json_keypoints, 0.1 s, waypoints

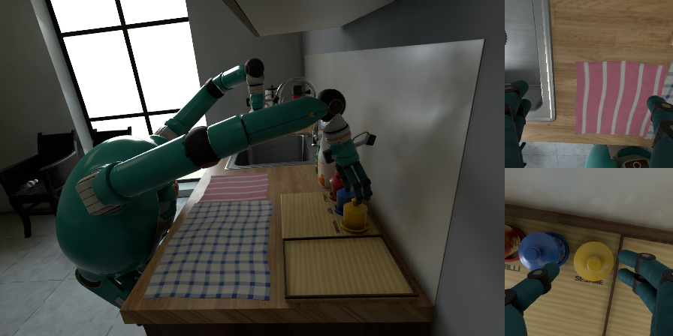R 743 -202 119, 28 5 -96, 21 -98 1, 65, tips 0 -42 145, 12 40 147, -12 40 147. L 489 201 194, 0 0 -100, 0 -100 0, 126, tips 0 75 145, 12 -74 147, -12 -74 147. Base. Camera 563 -848 456, -11 92 -37, 99 7 -11
{"right": {"points": [710.1, -207.9, 233.7, 734.4, -160.3, 118.3, 752.0, -243.0, 118.9], "thumb": [0.0, -41.7, 145.4], "index": [11.5, 40.1, 146.9], "middle": [-11.5, 40.0, 146.9]}, "left": {"points": [488.8, 200.7, 313.7, 488.8, 127.7, 193.7, 488.7, 273.8, 193.7], "thumb": [0.0, 75.1, 145.4], "index": [11.5, -74.0, 146.6], "middle": [-11.5, -74.0, 146.6]}, "base": [0.0, 0.0, 0.000]}

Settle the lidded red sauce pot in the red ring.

{"right": {"points": [701.0, -192.3, 250.4, 722.9, -133.5, 138.6, 759.6, -216.2, 138.9], "thumb": [0.0, -44.6, 145.3], "index": [11.5, 43.4, 146.7], "middle": [-11.5, 43.3, 146.7]}, "left": {"points": [488.7, 200.7, 313.7, 488.7, 127.7, 193.7, 488.7, 273.8, 193.8]}, "base": [0.5, 0.5, 0.000]}
